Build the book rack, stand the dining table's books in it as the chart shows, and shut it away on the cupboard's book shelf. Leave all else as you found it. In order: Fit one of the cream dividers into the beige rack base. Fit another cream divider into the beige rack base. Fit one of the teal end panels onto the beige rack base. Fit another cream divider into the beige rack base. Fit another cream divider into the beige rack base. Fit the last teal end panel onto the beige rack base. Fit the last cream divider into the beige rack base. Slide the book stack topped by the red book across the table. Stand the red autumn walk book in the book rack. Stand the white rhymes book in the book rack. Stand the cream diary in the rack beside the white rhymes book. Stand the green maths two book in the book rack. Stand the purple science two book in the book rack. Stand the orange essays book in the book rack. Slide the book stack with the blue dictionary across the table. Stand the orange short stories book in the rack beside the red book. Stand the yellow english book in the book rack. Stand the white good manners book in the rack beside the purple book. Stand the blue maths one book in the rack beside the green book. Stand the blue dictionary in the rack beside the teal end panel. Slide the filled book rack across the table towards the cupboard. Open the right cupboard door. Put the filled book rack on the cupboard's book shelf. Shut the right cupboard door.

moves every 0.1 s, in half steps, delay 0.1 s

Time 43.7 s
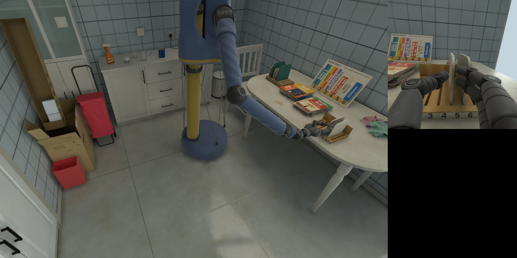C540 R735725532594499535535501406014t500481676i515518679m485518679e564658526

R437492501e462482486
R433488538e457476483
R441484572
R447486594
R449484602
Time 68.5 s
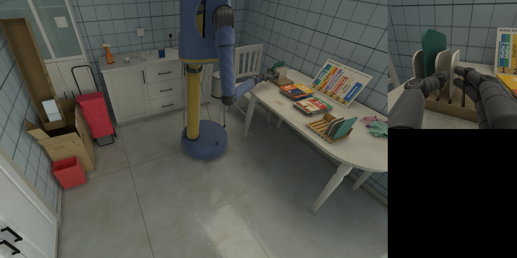C540 R710725742582507557557500418005t500486677i515513678m485513678e570717608

Rt500508496i500494497m500494497
Rt500516492i500488494m500488494
Rt500521489i500484492m500484492
Rm500485493
Rt500521490i500484493m500484493
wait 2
R499470502
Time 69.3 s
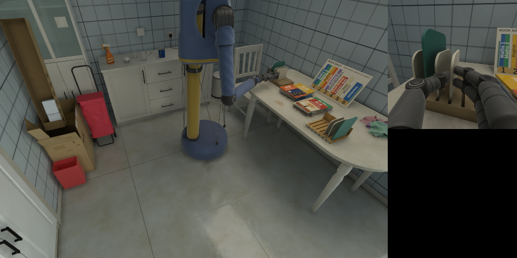C540 R710725742582507557557500418001t500488676i515511678m485511677e570717608

R497444501500502500500
R495432493501508498500e497500501
R494438483502514497500
R492450466501524494500
R492464449501530494500t500518491i500482492
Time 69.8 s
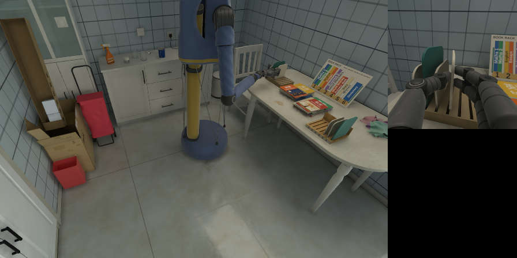C540 R709715741584507553554500416000t500489676i515511678m485511677e569717609

R492478429503524495500
R497486407e470490451
R504494392502506497500e483478417
R506500391502504497500e487472410
R507500394e485470413
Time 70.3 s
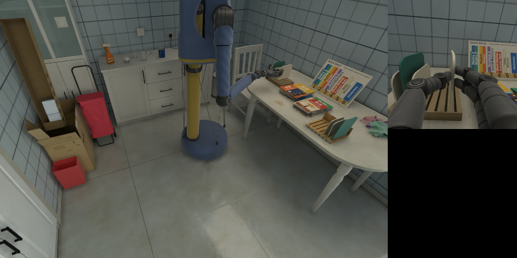C540 R709708719592503538538500408000t500489675i515511678m485511678e559716603

R506498396500502496500e485468413
R506498396e484466415
R504500395501502498500e483462417
R504500395501502498500e483458419
R505500393502502497500e482456421
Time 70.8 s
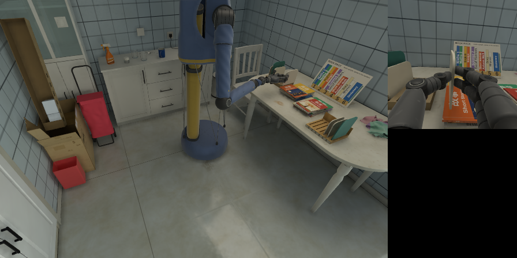C540 R712708690593501537537500407000t500489675i515511678m485511678e555708580

R506498391502502497500e483456424
R507498394e483454428
R506498396499504497500e484452431
R505498393e484452434
R504500395502502497500e483452437
